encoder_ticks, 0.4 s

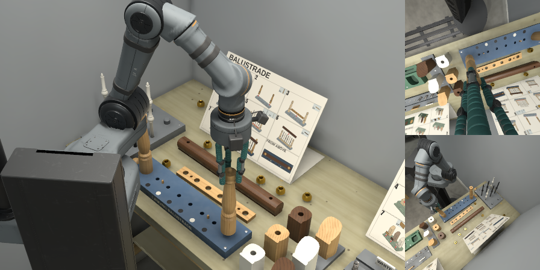R joints 21 81 11 123 -14 53 79, 152 -331 1117, 1 0 -100, 26 96 0, 34. Torso joints 897. Base. Camera -885 -385 2083, 78 9 -63, 11 -99 -1
2284,2967,2176,3447,1894,2656,2950,34,897,0,0,2048

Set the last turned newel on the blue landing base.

2250,2996,2195,3426,1884,2657,3514,28,897,0,0,2048
